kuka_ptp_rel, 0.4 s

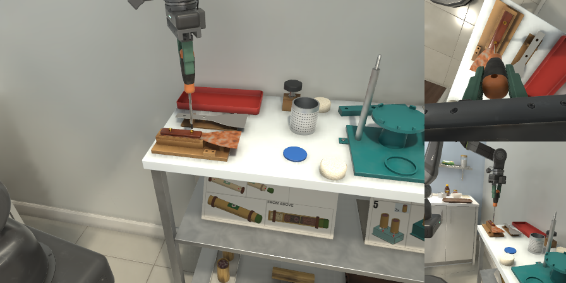R joints 6 28 81 0 71 -137, 533 -119 226, 0 0 -100, 76 65 0, 31. Torso joints 489. Base. Camera -61 -446 492, 74 34 -58, 39 -92 -5

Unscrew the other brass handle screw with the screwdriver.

PTP_REL {A1 0.05, A2 -0.28, A3 0.61, A4 0.02, A5 -0.27, A6 49.79}
GRIP(0.0)
